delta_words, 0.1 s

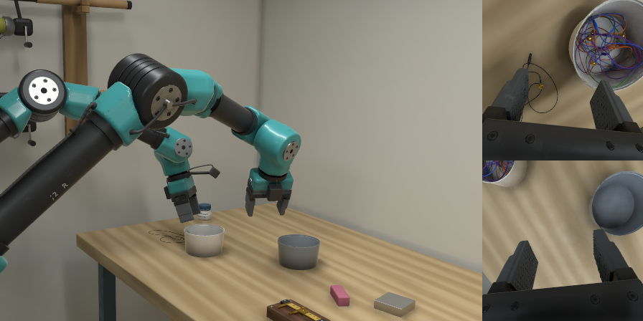R 68 355 1363, -11 91 41, 97 0 25, 70. L -132 435 1571, 30 95 -9, -14 -5 -99, 77. Camera 521, 0 17 98, 100 -3 0

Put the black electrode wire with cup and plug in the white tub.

R right 0 L left 23 down 14 away 20 cw 13 tipright 4 open 16
